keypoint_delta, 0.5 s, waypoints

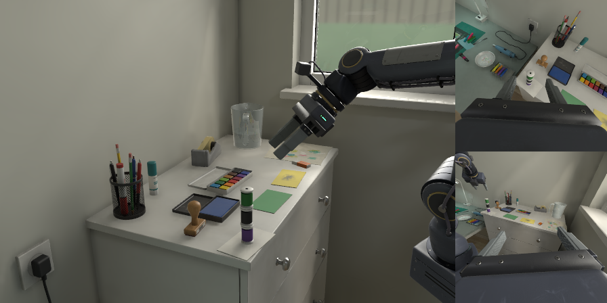R 662 282 1157, -97 16 16, 12 -20 97, 110. L 100 290 860, -72 70 -3, -5 0 100, 62. Camera 514, -1 33 94, 100 2 0

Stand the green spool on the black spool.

done
